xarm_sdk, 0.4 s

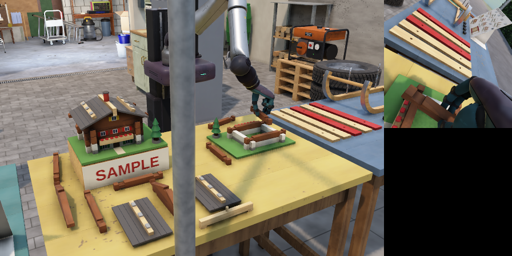R 487 174 119, -1 -1 -100, 21 98 -1, 13, tips 14 32 125, 24 59 125, 6 59 126, -10 43 56, -22 41 51. Base. Camera 1541 -727 616, -81 44 -38, 48 88 0
arm.set_servo_cartesian([487.2, 174.3, 119.3, -179.6, -0.2, 167.9])
arm.set_gripper_position(111)
arm.move_thumb(14.5, 31.5, 124.7)
arm.move_index(23.6, 59.4, 124.8)
arm.move_middle(5.8, 58.8, 125.7)
arm.move_ring(-10.5, 43.1, 56.0)
arm.move_little(-21.9, 41.5, 50.8)
base.move(0.0, 0.0, 0.0)

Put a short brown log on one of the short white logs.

arm.set_servo_cartesian([500.6, 220.3, 91.9, -179.6, -0.3, 179.4])
arm.set_gripper_position(0)
arm.move_thumb(15.0, 55.6, 115.8)
arm.move_index(21.4, 48.9, 121.4)
arm.move_middle(5.1, 45.2, 119.1)
arm.move_ring(-10.2, 43.0, 55.7)
arm.move_little(-21.5, 41.5, 50.8)
